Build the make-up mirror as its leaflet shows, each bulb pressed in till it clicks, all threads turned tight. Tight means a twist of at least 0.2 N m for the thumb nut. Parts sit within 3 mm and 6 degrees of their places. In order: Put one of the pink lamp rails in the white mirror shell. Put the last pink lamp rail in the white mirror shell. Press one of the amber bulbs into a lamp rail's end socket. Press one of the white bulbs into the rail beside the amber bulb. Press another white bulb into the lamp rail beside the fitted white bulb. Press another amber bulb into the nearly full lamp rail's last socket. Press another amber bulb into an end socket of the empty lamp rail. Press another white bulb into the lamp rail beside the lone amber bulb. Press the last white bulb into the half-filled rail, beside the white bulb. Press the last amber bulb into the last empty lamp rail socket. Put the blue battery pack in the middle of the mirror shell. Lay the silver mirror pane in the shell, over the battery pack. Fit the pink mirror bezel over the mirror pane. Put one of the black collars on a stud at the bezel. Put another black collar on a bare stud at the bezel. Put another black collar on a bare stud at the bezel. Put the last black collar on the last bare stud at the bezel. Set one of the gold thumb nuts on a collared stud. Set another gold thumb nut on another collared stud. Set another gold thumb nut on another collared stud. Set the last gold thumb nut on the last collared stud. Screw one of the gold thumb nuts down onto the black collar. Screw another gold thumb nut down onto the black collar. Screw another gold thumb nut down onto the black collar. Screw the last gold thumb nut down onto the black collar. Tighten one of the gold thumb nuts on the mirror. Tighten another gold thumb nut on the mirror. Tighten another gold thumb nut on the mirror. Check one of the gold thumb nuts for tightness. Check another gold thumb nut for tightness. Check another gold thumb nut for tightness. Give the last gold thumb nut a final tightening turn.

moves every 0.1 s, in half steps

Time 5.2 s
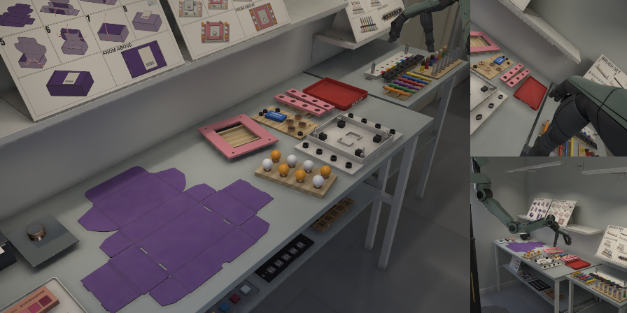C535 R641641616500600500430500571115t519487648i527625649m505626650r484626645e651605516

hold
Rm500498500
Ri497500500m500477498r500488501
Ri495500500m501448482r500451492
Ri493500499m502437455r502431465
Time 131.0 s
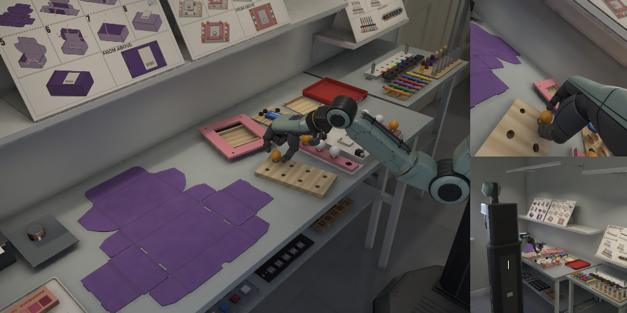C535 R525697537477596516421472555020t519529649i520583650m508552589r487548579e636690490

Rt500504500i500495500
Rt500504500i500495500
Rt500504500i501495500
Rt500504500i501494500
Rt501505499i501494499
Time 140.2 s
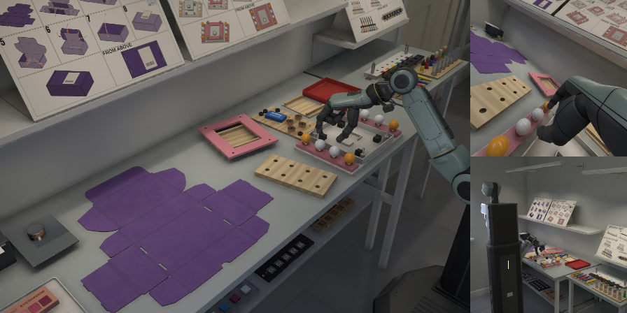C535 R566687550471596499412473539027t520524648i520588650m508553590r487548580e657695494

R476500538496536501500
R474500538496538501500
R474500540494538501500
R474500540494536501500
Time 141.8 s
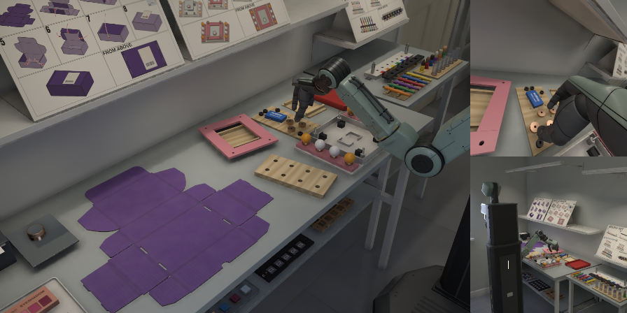C535 R544688585476597510498489599027t520524648i520588650m508553590r487548580e625681508

R476498538494536501500
R476500538494536501500
R477500536494536499500
R480498531494536499500
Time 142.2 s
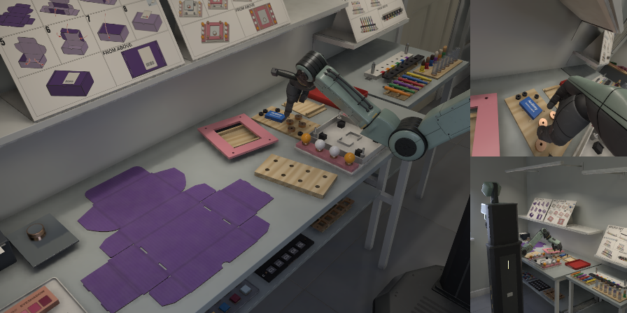C535 R538688594479597511526495596027t520524648i520588650m508553590r487548580e614672514

R483500525494536501500
R488500520494536501500
R488500520494534501500
R483504527496528499500
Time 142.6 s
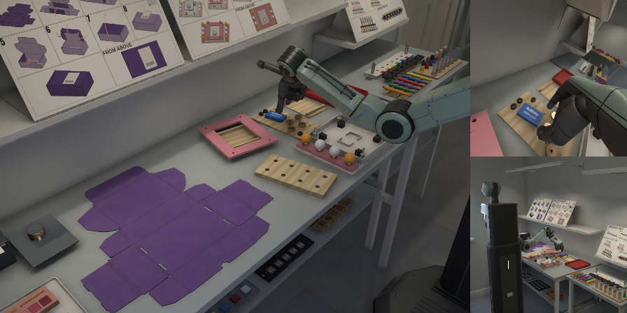C535 R535688599481598511550499586027t520524648i520588650m508553590r487548580e605661519

R479510537498520500500
R481518533498510500500
R488524522
R492516511
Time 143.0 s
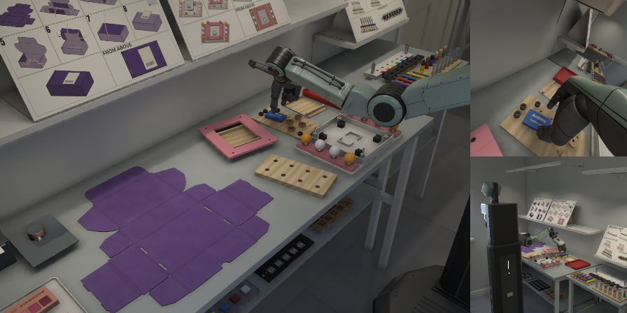C535 R532692605483598511556500583027t520524648i520588650m508553590r487548580e599650524

R498504502
hold
hold
hold
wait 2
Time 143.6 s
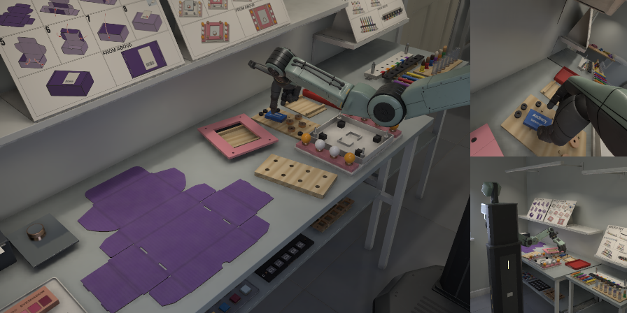C535 R531692605483598512556500583027t520524648i520588650m508553590r487548580e599650524

R500512500
R498524500
R498534500
R498534500
